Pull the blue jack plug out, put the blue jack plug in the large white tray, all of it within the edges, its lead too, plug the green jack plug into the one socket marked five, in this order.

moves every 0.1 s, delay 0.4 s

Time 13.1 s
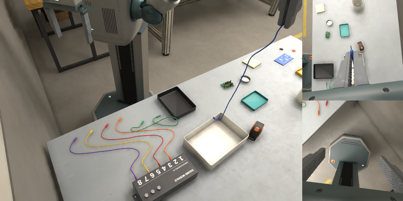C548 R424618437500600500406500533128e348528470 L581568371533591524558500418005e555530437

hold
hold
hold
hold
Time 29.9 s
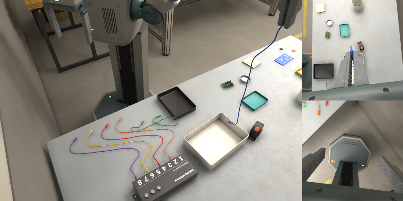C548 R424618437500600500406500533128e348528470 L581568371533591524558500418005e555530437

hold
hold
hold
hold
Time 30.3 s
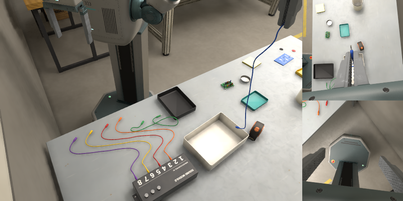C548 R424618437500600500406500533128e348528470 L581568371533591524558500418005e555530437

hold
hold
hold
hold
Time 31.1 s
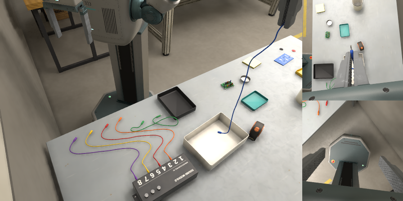C548 R424618437500600500406500533128e348528470 L581568371533591524558500418005e555530437

hold
hold
hold
hold
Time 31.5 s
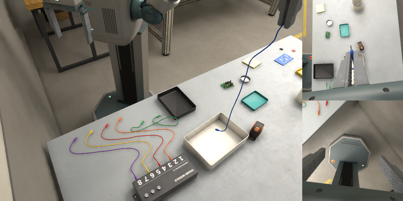C548 R424618437500600500406500533128e348528470 L581568371533591524558500418005e555530437

hold
hold
hold
hold
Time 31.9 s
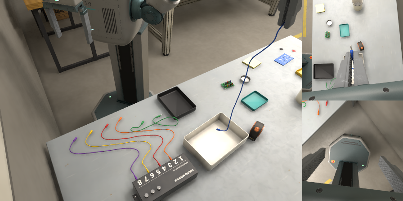C548 R424618437500600500406500533128e348528470 L581568371533591524558500418005e555530437

hold
hold
hold
hold
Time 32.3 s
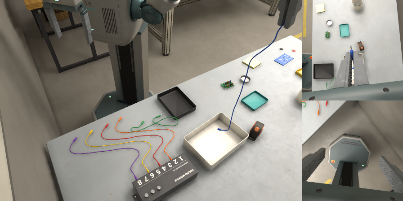C548 R424618437500600500406500533128e348528470 L581568371533591524558500418005e555530437

hold
hold
hold
hold
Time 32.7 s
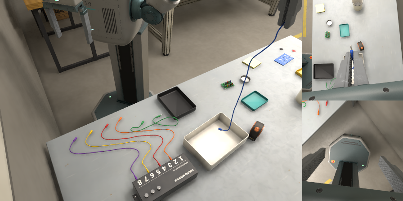C548 R424618437500600500406500533128e348528470 L581568371533591524558500418005e555530437

hold
hold
hold
hold
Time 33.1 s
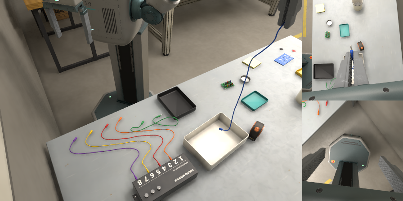C548 R424618437500600500406500533128e348528470 L581568371533591524558500418005e555530437

hold
hold
hold
hold
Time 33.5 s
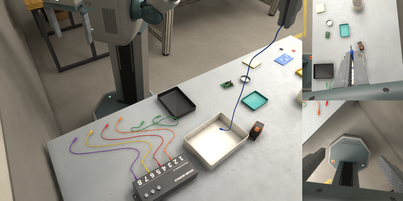C548 R424618437500600500406500533128e348528470 L581568371533591524558500418005e555530437

hold
hold
hold
hold
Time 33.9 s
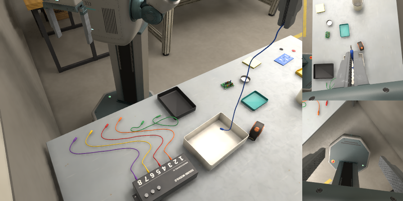C548 R424618437500600500406500533128e348528470 L581568371533591524558500418005e555530437

hold
hold
hold
hold
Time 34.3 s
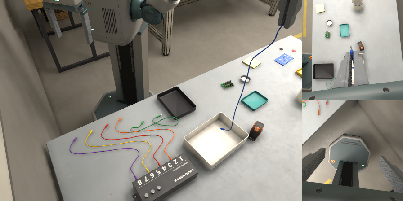C548 R424618437500600500406500533128e348528470 L581568371533591524558500418005e555530437

hold
hold
hold
hold
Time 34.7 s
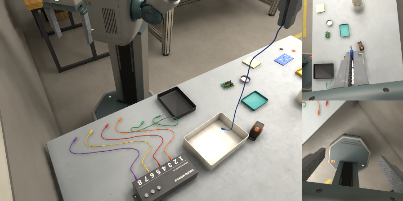C548 R424618437500600500406500533128e348528470 L581568371533591524558500418005e555530437

hold
hold
hold
hold
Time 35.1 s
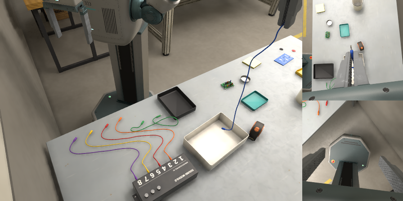C548 R424618437500600500406500533128e348528470 L581568371533591524558500418005e555530437

hold
L498506502500499500500
L498516501499499501500
L498532500499498501500
L498546500498498502500
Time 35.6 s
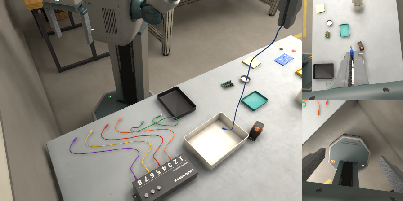C548 R424618437500600500406500533128e348528470 L581568371533591524558500418005e555530437

L497558500498497502500
L496565499498497503500
L495568499498497503500
L494569499497497503500
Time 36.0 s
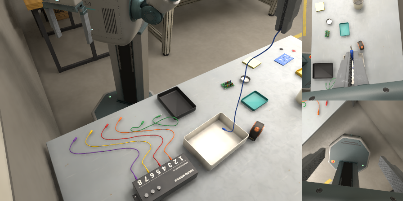C548 R424618437500600500406500533128e348528470 L581573371533591524559500419005e557531438

L495569499497497503500
L495569499497497503500
L495569499497497503500
L495570499497497503500
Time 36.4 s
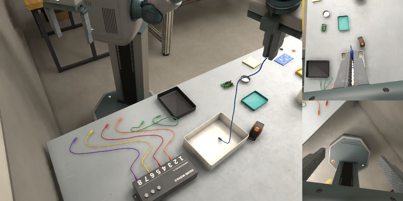C548 R424618437500600500406500533128e348528470 L580594370530593523561500421005e565536440

L496569499497496503500
L496569498498496503500
L498568498497496503500
L499567498497496503500
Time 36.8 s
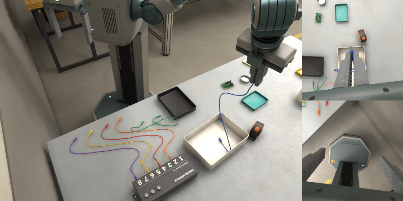C548 R424618437500600500406500533128e348528470 L579618369526594522564500423005e573544439

L500564498496495503500
L501563498496495503500
L501563497496495503500
L502563497496495504500
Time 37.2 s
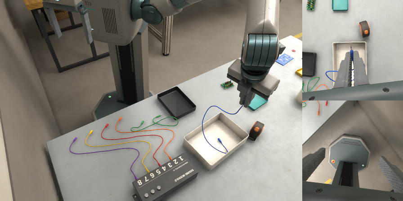C548 R424618437500600500406500533128e348528470 L578642368522595521568500426005e579554435

L502561497496495503500
L502558498496495503500
L502549498497496502500
L502539498497497502500
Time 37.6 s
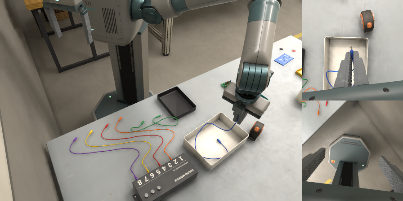C548 R424618437500600500406500533128e348528470 L578665367518597519572500430005e583565431

L501528498
L500521499
L500512500
L500505501
